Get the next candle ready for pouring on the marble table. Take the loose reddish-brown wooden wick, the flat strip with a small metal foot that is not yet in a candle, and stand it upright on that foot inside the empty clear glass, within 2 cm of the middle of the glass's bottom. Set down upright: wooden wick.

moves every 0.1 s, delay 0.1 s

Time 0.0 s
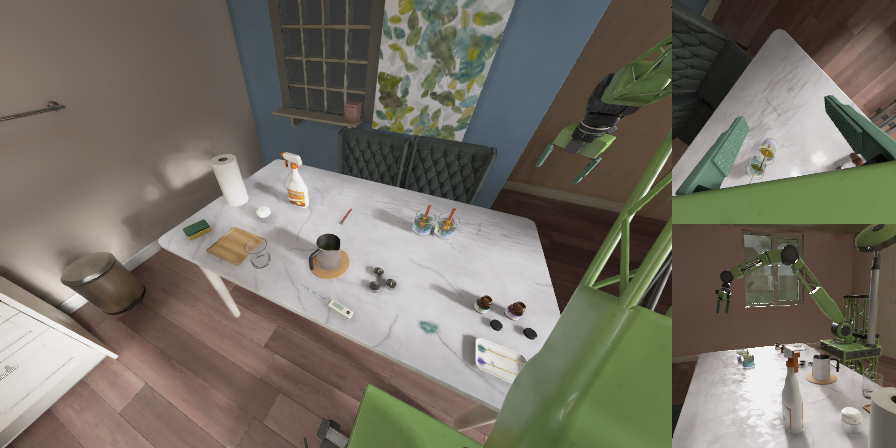C542 R685598421513598517553507416104e614500320

hold
B500502504
B500507515
B500513531
B500520546
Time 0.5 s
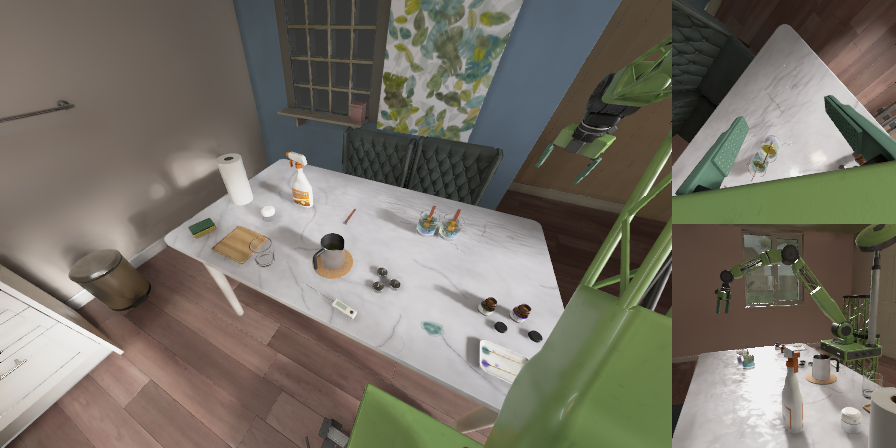C542 R685598421513598517553508416104e616500319

B501525558
B503529566
B504532571
B506532573
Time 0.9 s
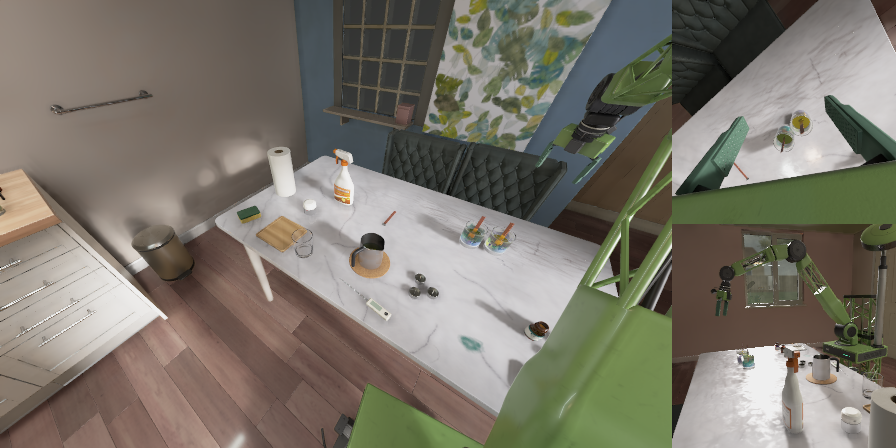C542 R685598421513598517553507416104e614500320

B508530571
B508527565
B508523556
B507518544
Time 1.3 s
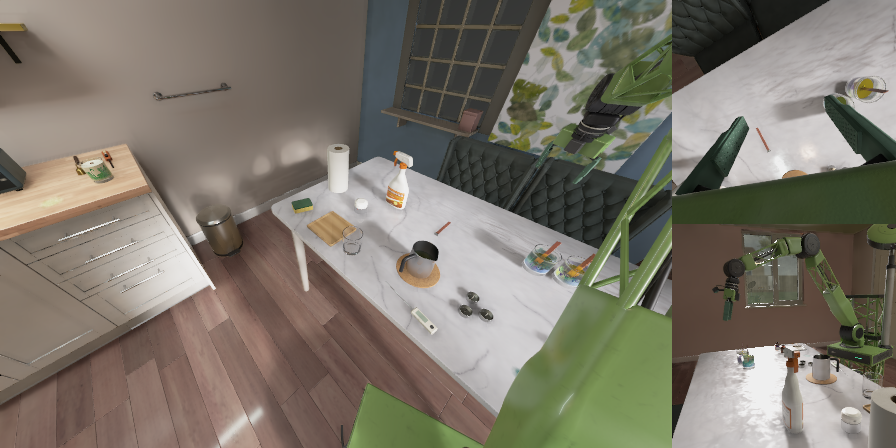C542 R685598421513598517553507416104e617500318

B505512530
B503506515
hold
hold
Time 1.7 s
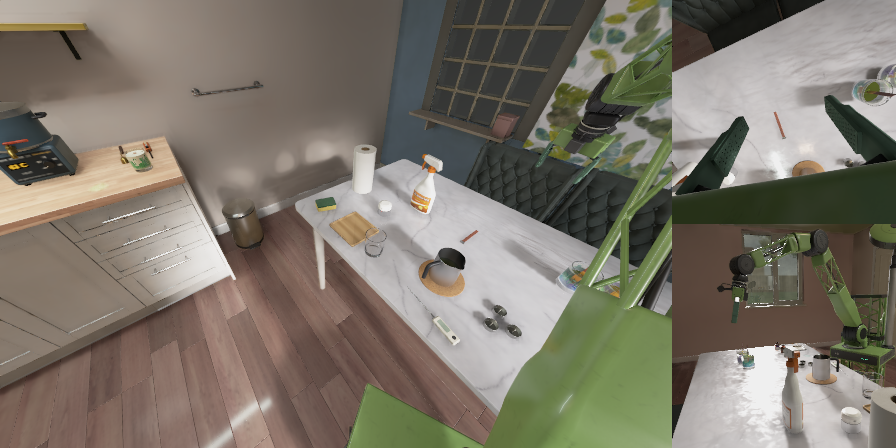C542 R685598421513598517553507416104e614500320

hold
hold
R496504501499500501500
R492509501498500502500
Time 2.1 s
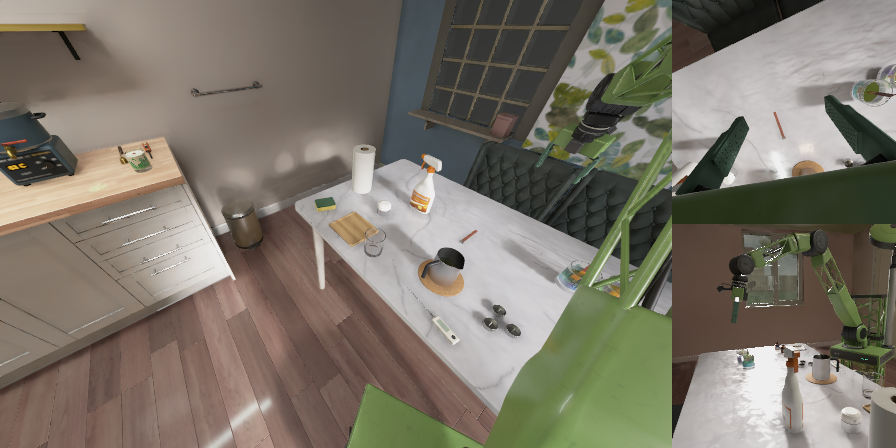C542 R685598421513598517553507416104e614500320

R484518503496499504500
R477526504495498506488
R470538505493498509500
R466545504492498510466
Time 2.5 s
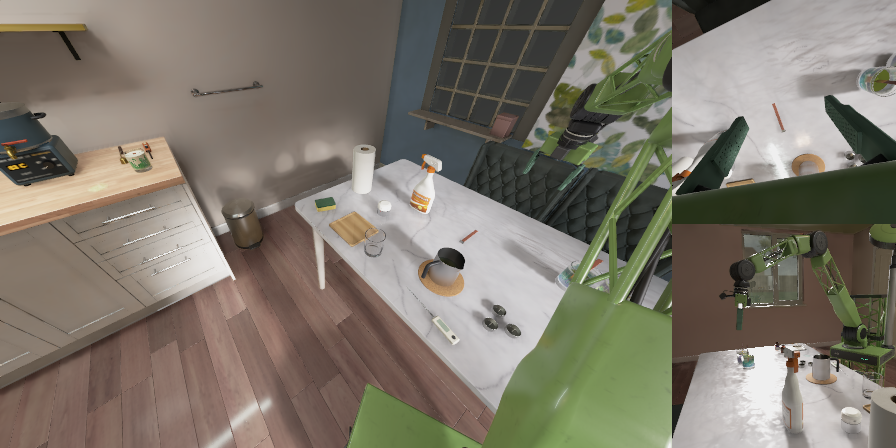C542 R677607423506599511554506416102e614503324

R465550505491498511500
R465552505490498511463
R468555504490498512500
R470555504490498512471
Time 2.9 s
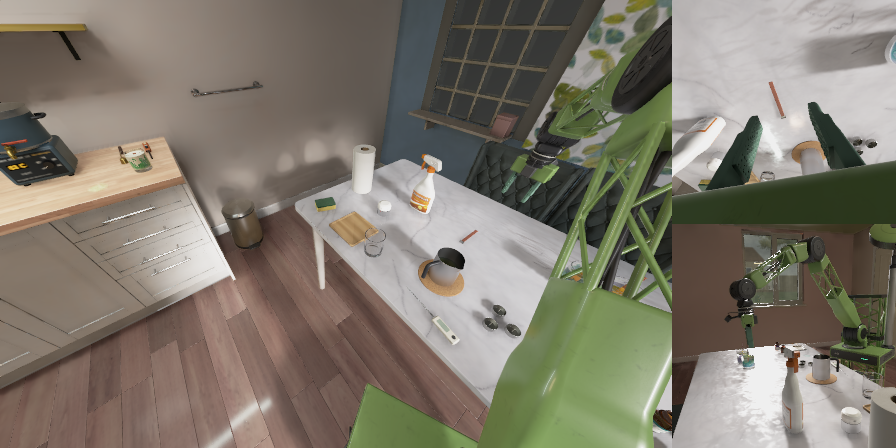C542 R662629424490599497556503417054e615512336

R473555503491498511500
R476556502491498511493
R480553501492498510500
R485550501493498509500
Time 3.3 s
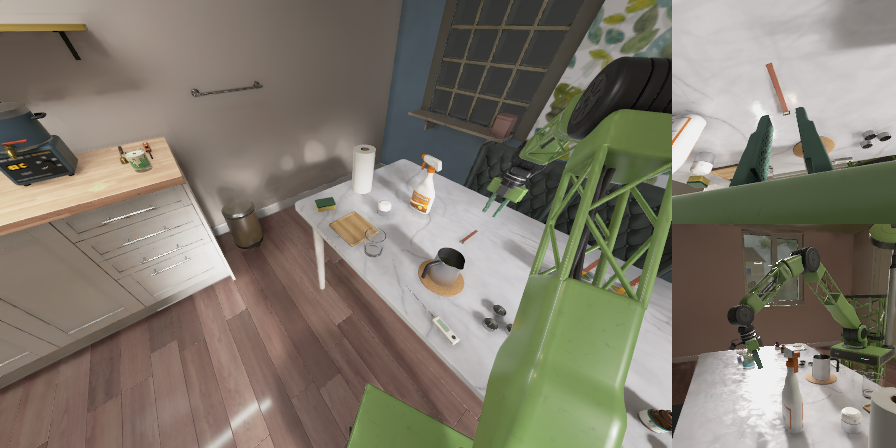C542 R651653426474595483558501419030e619527350

R489540500495499507500
R494532500496499505500
R497521499497499503500
R499513500498500502500
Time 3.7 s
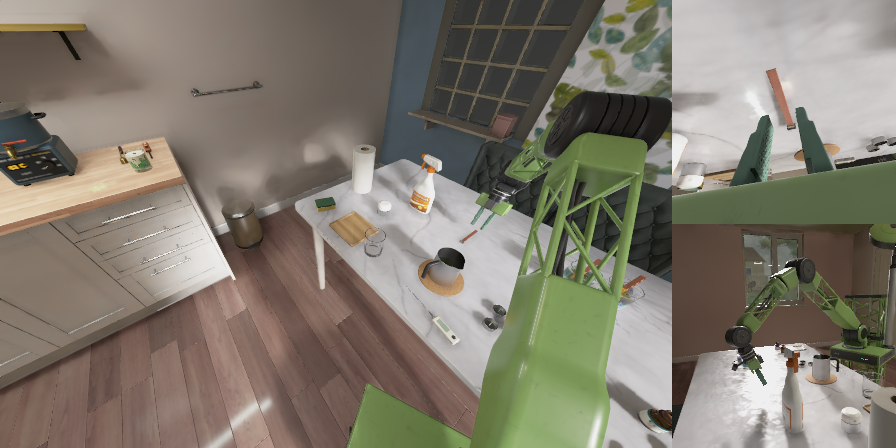C542 R647669426466591475560500420030e624541360

R500505500
R500501500
hold
hold
R500503500
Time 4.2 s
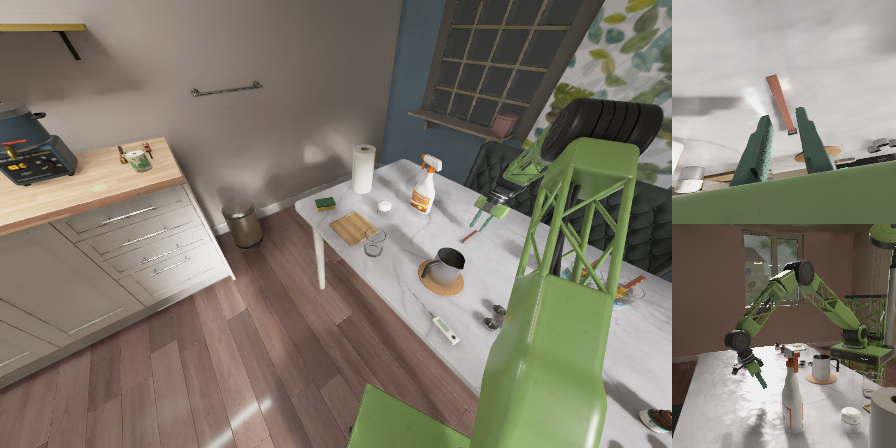C542 R647671426465590474560500420030e625544362

R500506501
R500510501
R500513501500499500494
R501513500
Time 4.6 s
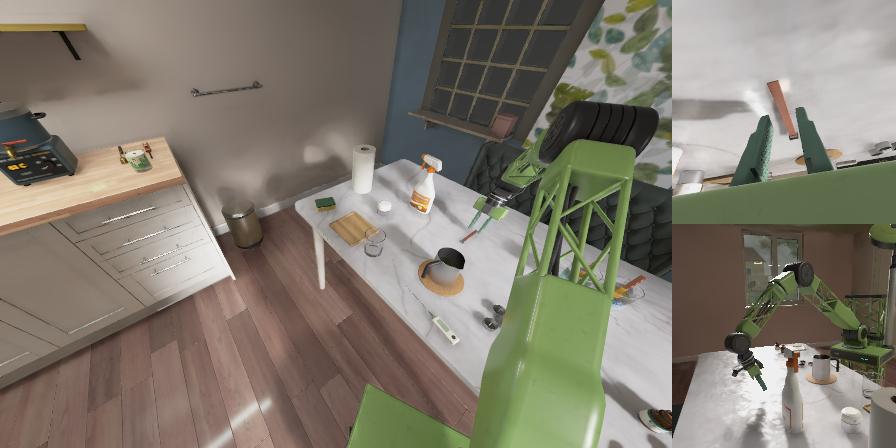C542 R647674426465590474560500420030e625545363

R500510500500500500493
R500506500
R500505500
R500503500
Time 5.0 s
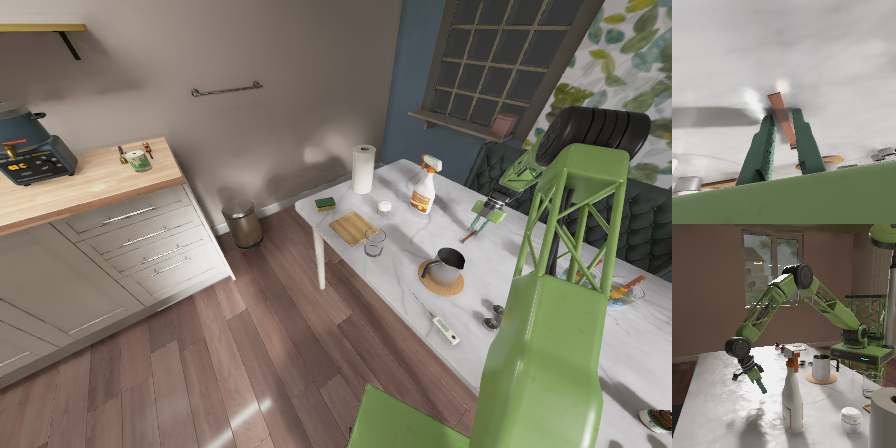C542 R647678426465590474560500420023e626548364

R500503500
R500503500500500500490
R500503500500500500490
R500503500500500500491
hold
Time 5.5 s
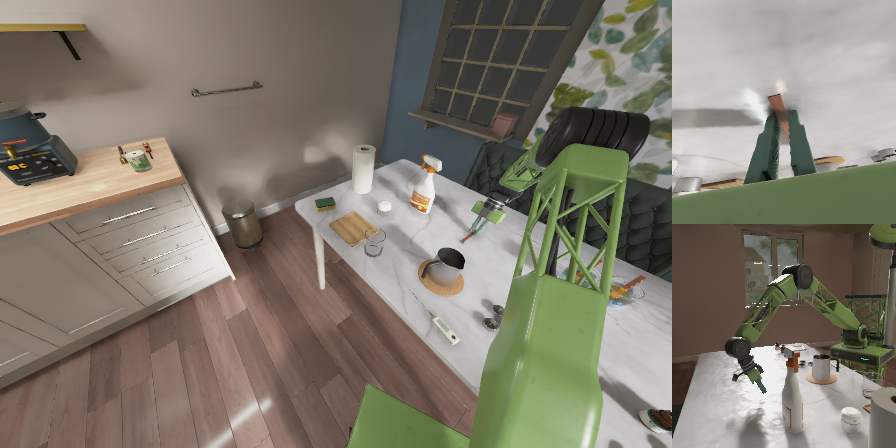C542 R647679426465590474560500420013e626548364

hold
R500502500500500500495
hold
R500502500500500500504
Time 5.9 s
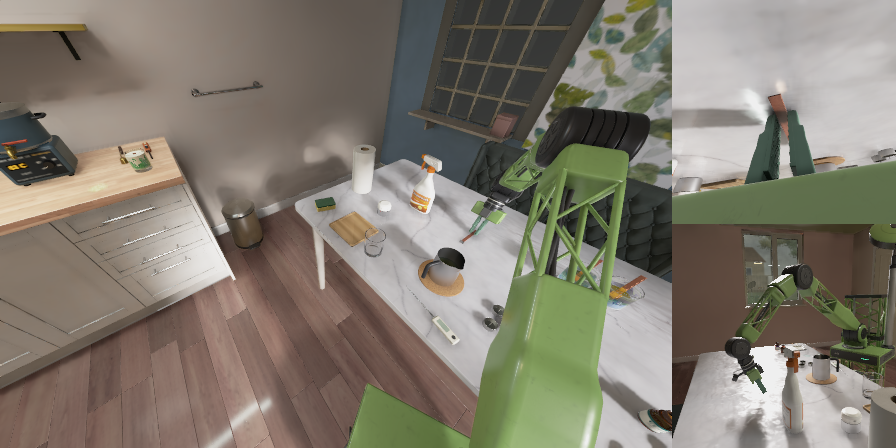C542 R647679426465590474560500420012e626548364

hold
hold
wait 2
R499497500
R498491500500502500500
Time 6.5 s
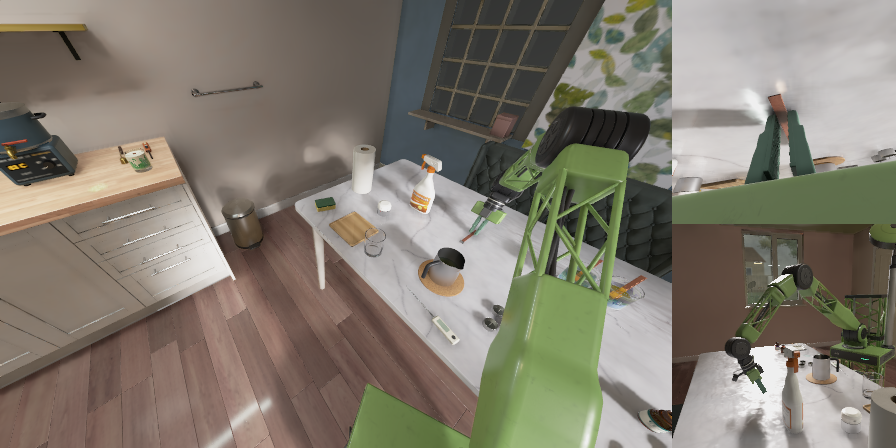C542 R647679426465590474560500420012e626548364

R496482499499508499500
R492474499497514498500
R484467498494522498500
R475464496491528499500
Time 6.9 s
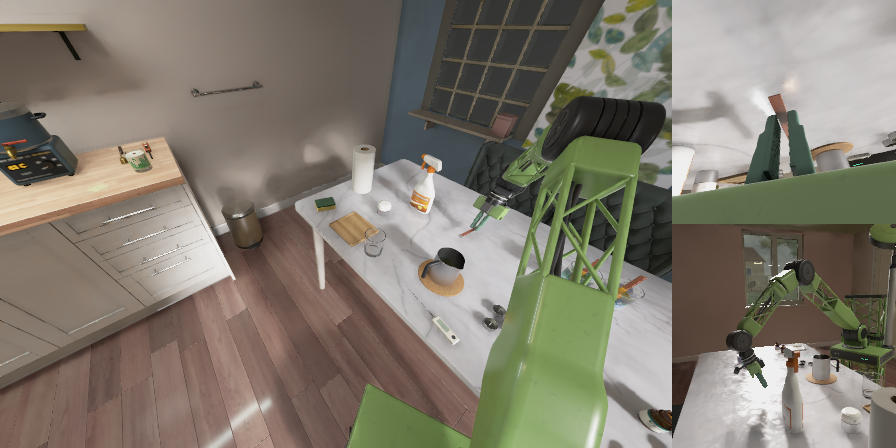C542 R644670426463590477547496412012e624543361

R466461494488532500500
R458460493486534500500
R453463491485534501500
R450466490483532501500
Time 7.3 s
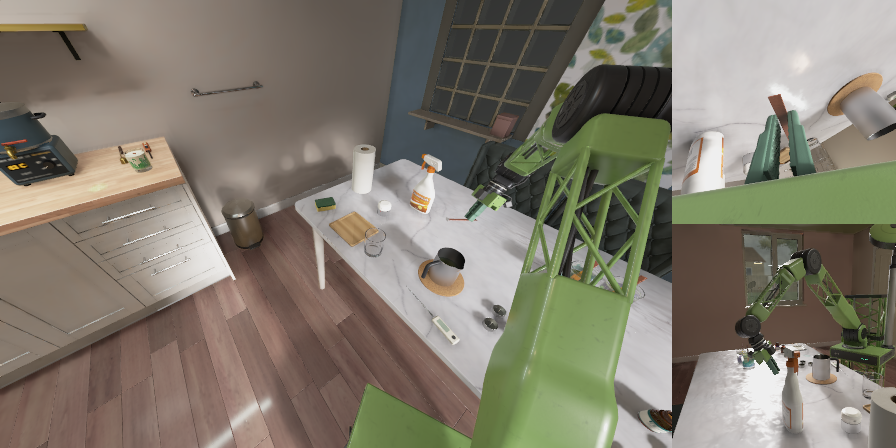C542 R628653423454587481501479402012e617530354

R447470490482530502500
R445472490481529502500
R445474489480528502500
R444477488479527502500
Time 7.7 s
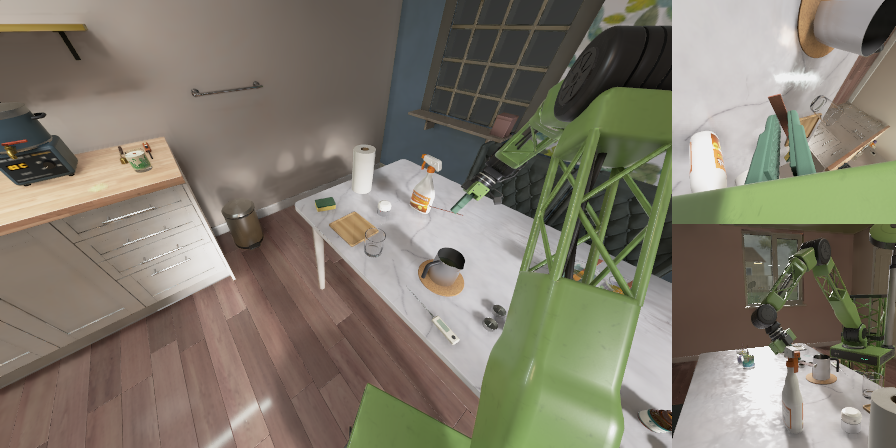C542 R606641418444581482460455420012e606518348

R443479488478526502500
R442481488477525502500
R442483488475525502500
R442485487473525502500
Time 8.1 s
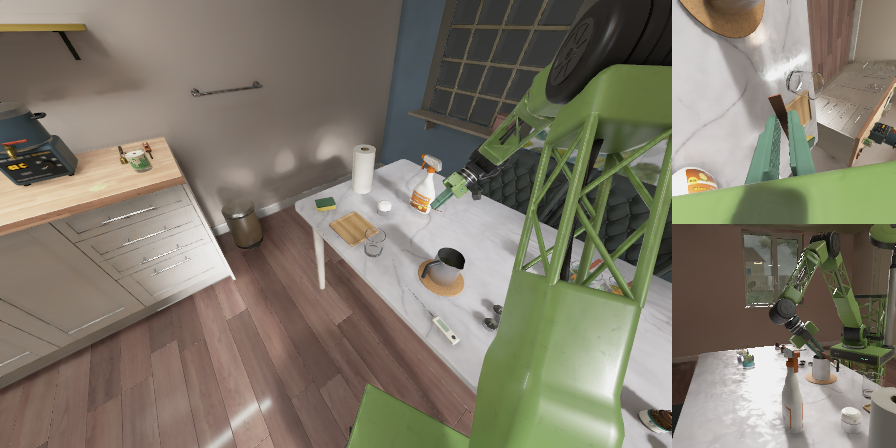C542 R581632413435573480437433460012e595510344

R442488487471525501500
R442490487469525500500
R445493488466526500500
R448495488465526500500
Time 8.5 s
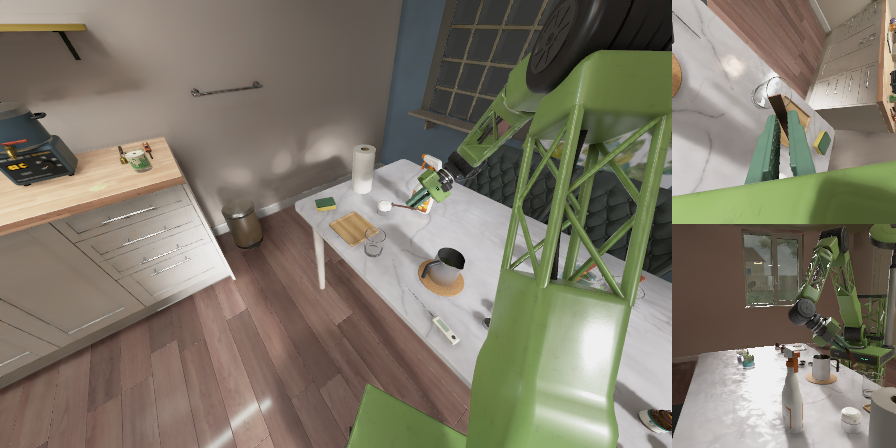C542 R556627407427564476432428517012e584506342

R454499490463525500500
R460500491462525499500
R469503493462524499500
R476503493464523499500
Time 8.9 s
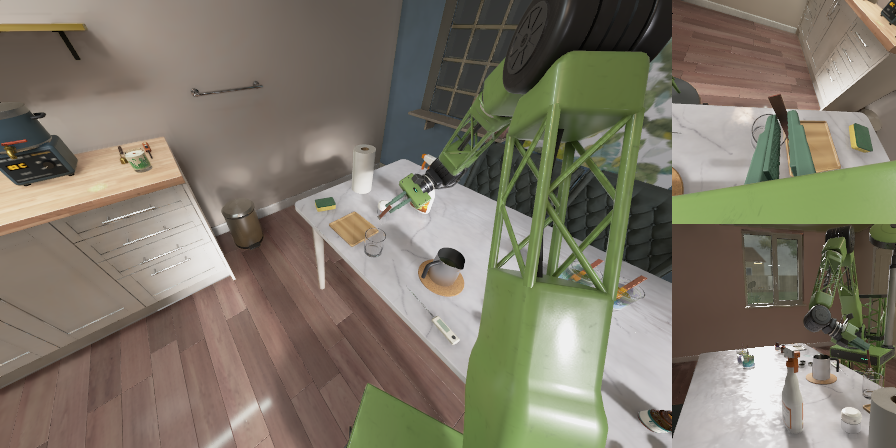C542 R538626403418551474449455573012e576506344

R486505496469519499500
R493504498474515500500
R497503499482511500500
R499502500489507500500
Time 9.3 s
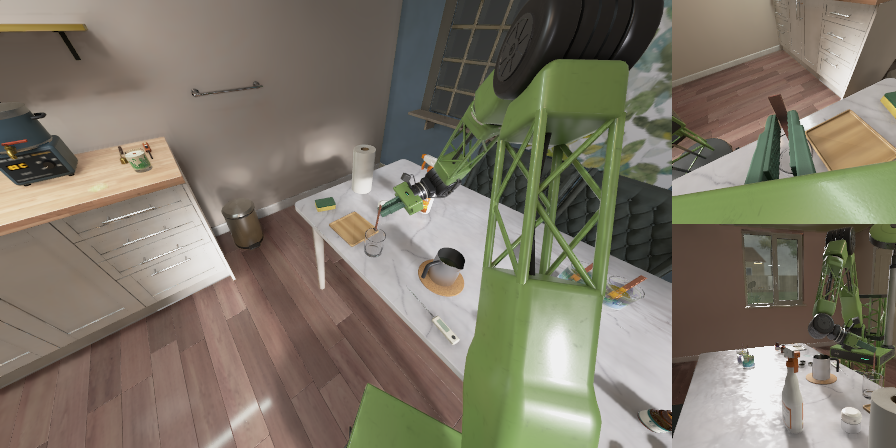C542 R532628401412541477471493596012e575509348

R499500499495503500500
R500501500498501500500
hold
hold
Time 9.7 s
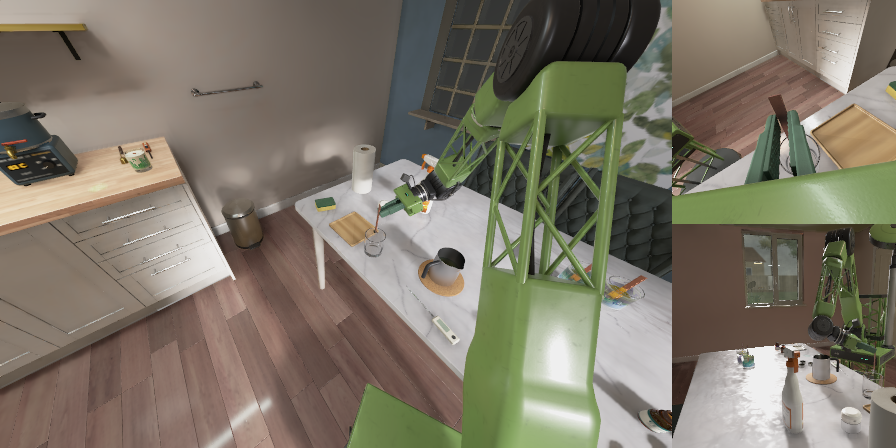C542 R532628401411539478476500597012e576510349

R500505501
R501511501
R501521501501500499500
R501529501
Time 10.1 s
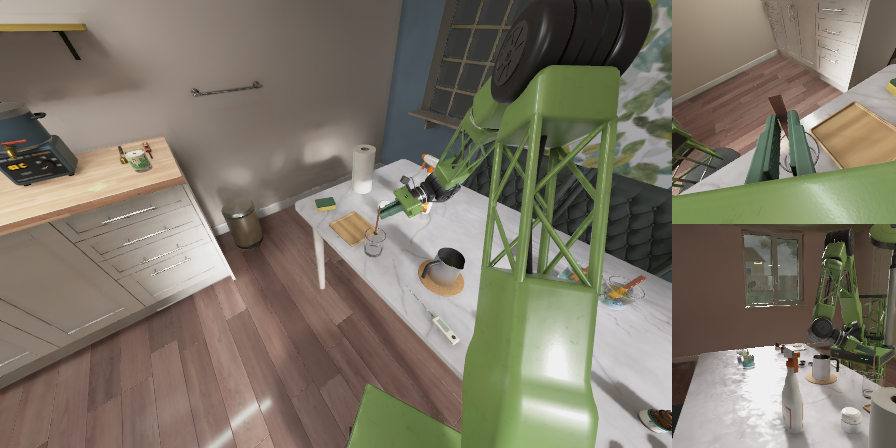C542 R532631401411539478476500597012e576511350

R500535501
R501536500
R500531500
R500524500
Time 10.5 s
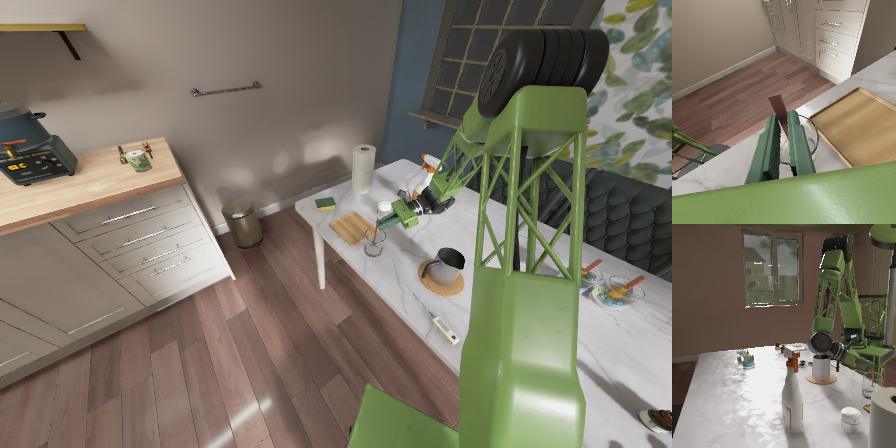C542 R532646402411540478476499597012e578519358

R500516500
R500510500
R500505500
hold
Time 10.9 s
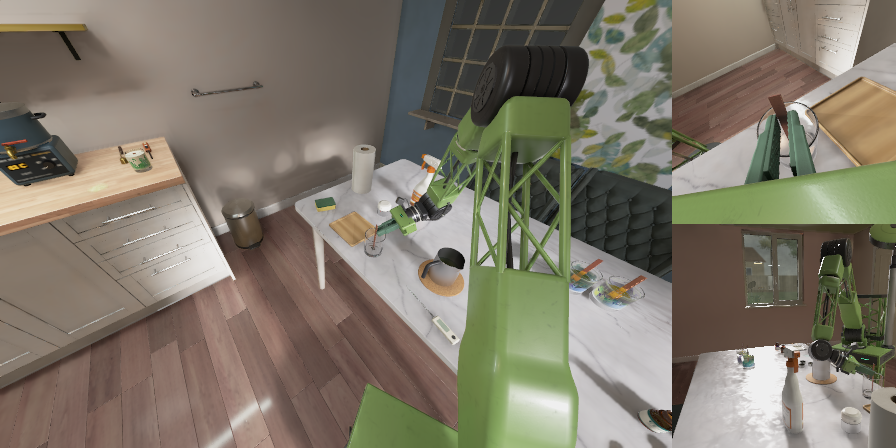C542 R532652402411540478476499597012e579524363

hold
R500500500500500500500
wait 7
R500500500500500500514
hold
hold
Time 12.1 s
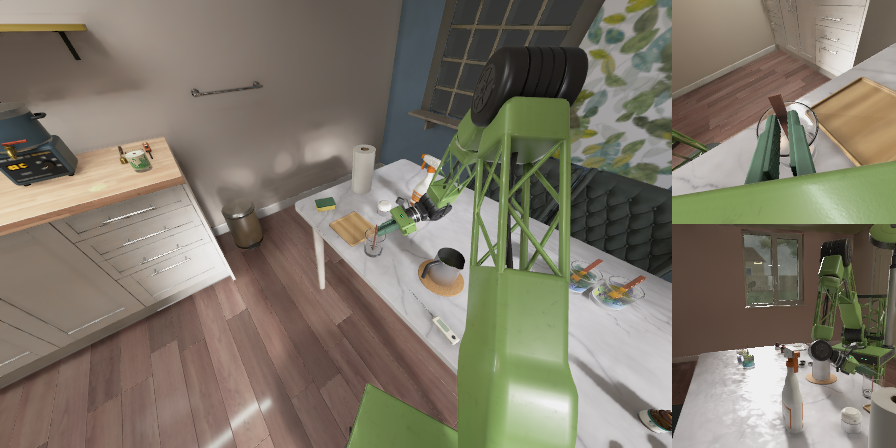C542 R532652402411540478476499597015e579524363

hold
hold
R503498500
R506494501
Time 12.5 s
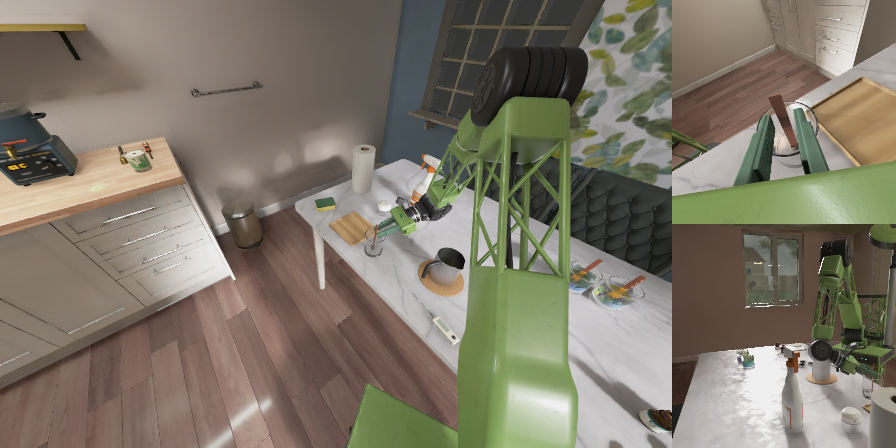C542 R533652402411540478476499597026e579524363

R509486502
R510479503500500499526
R511470503
R510464502500500500540
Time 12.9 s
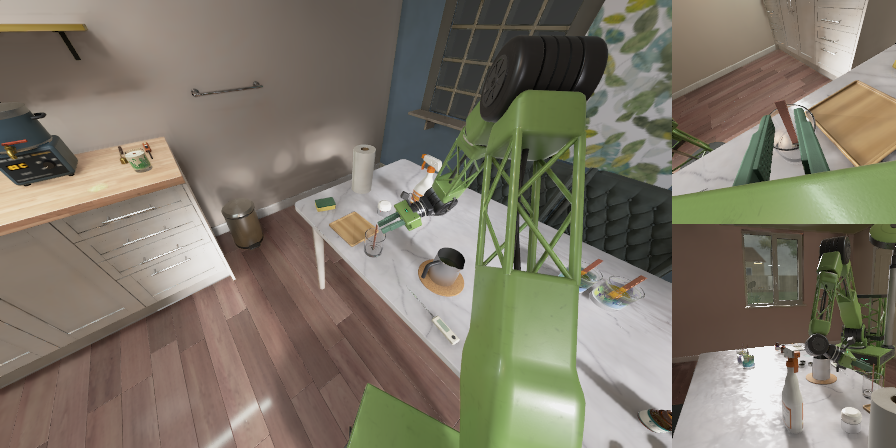C542 R536645403411541478476500597030e580521359

R507464501500500501540
R504470501500500500531
R502478501
R501486500
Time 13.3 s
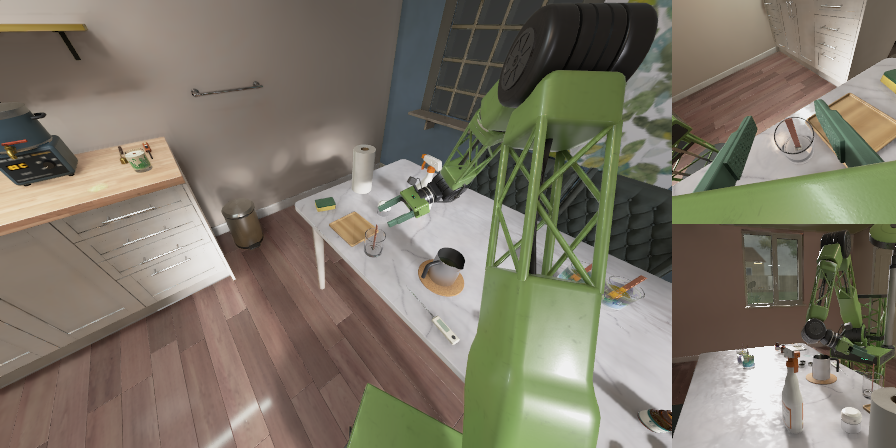C542 R539631403411541478476499597080e581513351

R500495500
hold
hold
hold
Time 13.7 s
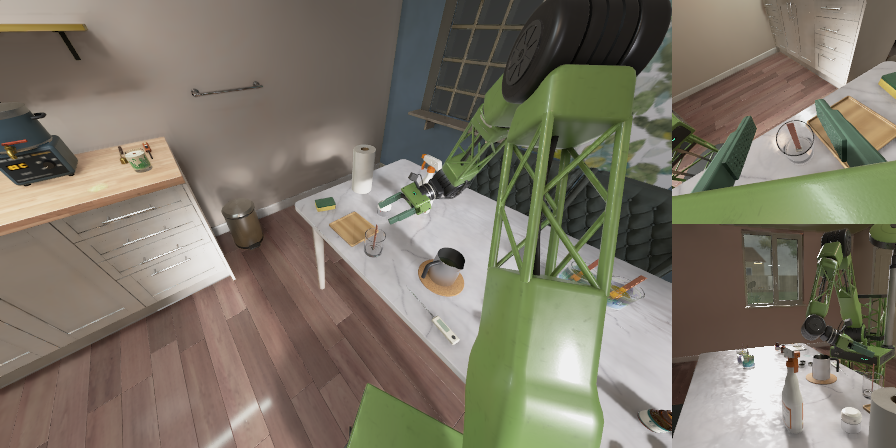C542 R539628403411541478476499597080e580511349

hold
hold
hold
hold
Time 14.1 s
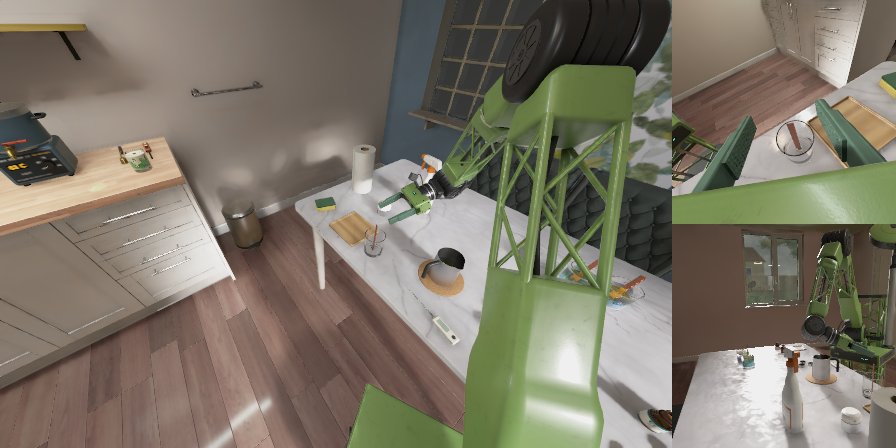C542 R539628403411540478476499597080e580511349

hold
hold
hold
hold
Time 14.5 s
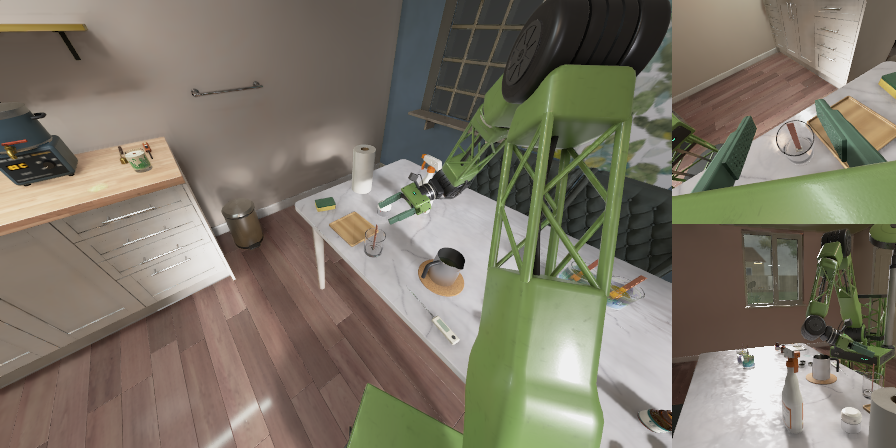C542 R539628403411540478476499597080e580511349

done
